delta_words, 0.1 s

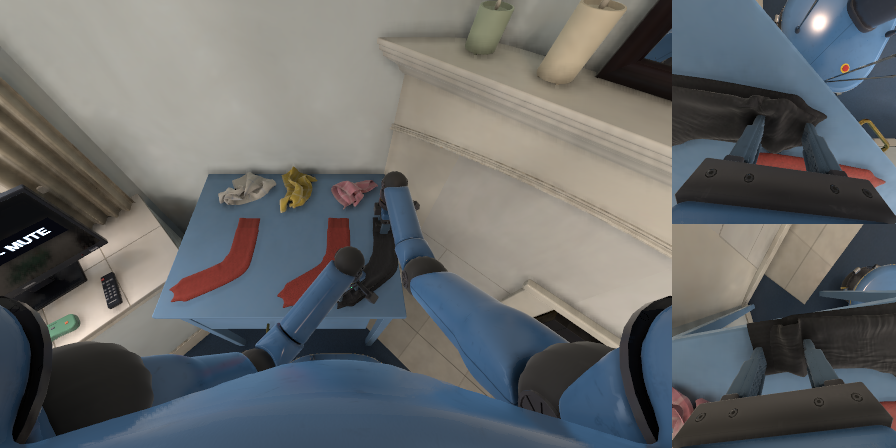R 180 787 525, 0 100 -1, 1 -1 -100, 53. L 35 786 264, 1 100 0, -82 0 -57, 53. Base. Head 0 56. Camera 979, 0 83 56, 100 0 0

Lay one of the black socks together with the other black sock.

R up 1 away 1 tipaway 0 close 1 L near 1 tipaway 0 close 1 B500500500
